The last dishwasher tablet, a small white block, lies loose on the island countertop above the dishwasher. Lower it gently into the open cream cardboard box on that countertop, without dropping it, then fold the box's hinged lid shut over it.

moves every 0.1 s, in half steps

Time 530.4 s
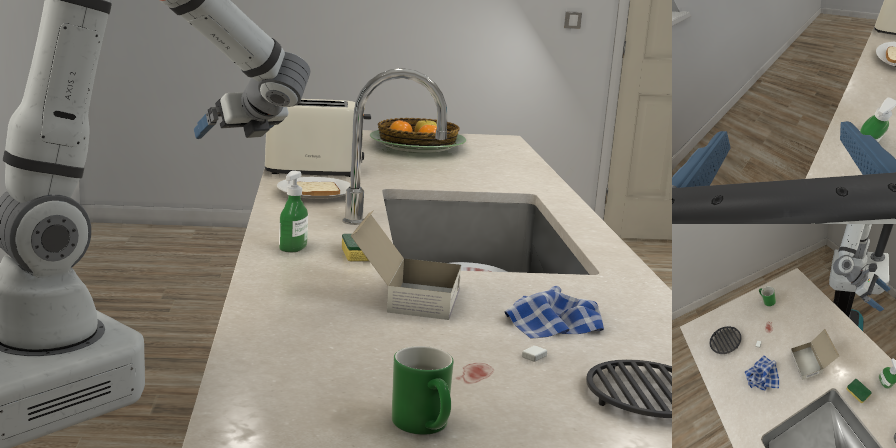C516 R451581673454552573585501553110e414500586

hold
R508502497497502500500
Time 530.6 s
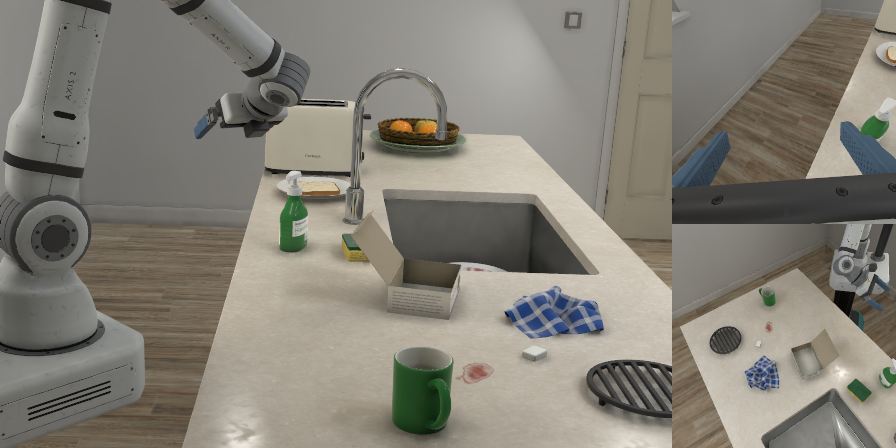C516 R451581673454552572585501553110e414500586

R522504493494504500500
R543510487490508502500
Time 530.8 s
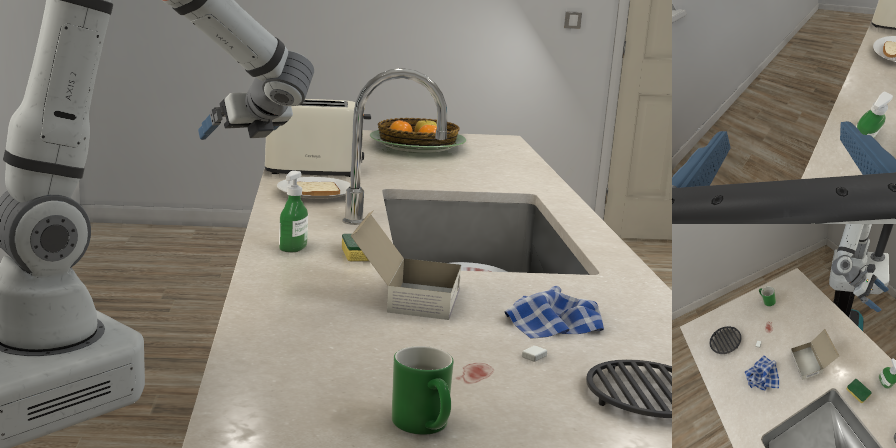C516 R453582672455553572586502551110e415500586

R562516480487510502500
R582518473482514503500
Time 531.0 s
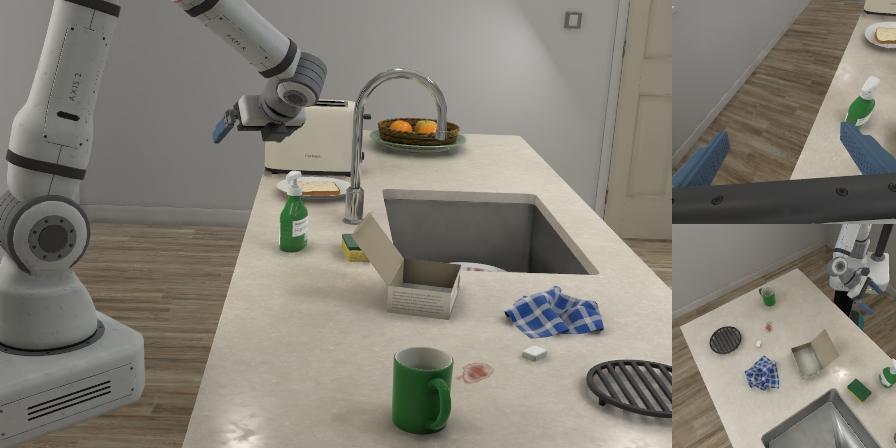C516 R460583670458556571588505548110e418501587

R596522467479520503500
R604524461478522504500
